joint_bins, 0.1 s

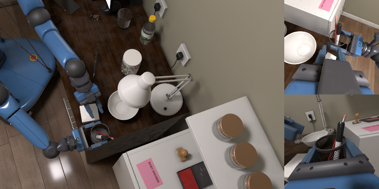R joints 18 36 34 97 -64 70, 744 -223 73, 71 70 -5, 70 -71 0, 81. L joints -32 35 74 1 -62 -2, 687 -163 136, 62 -40 -68, -55 -84 0, 36. Torso joints 580. Camera 820 -470 1384, 1 35 -94, 91 39 16

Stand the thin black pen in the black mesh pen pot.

128 128 128 128 128 128 204 137 119 144 140 114 113 97 128
